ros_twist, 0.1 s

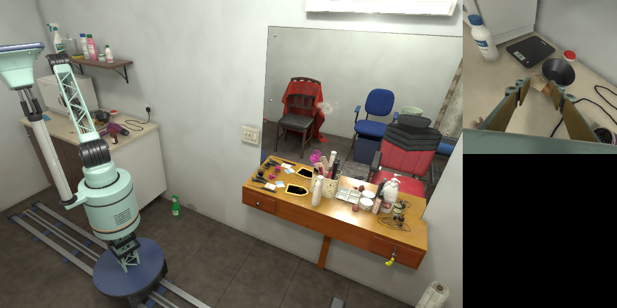R 1033 -343 1004, 51 -50 -70, -64 -76 8, 56. Base. Camera -1443 429 1957, 59 -62 -51, -72 -69 -1

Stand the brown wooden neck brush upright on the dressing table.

twist: {linear: {x: -0.057, y: -0.028, z: -0.017}, angular: {x: 0.10, y: 0.17, z: 0.66}}
gripper: {position: 0.056}
cmd_vel: {linear: {x: 0.000, y: 0.000}, angular: {z: 0.00}}
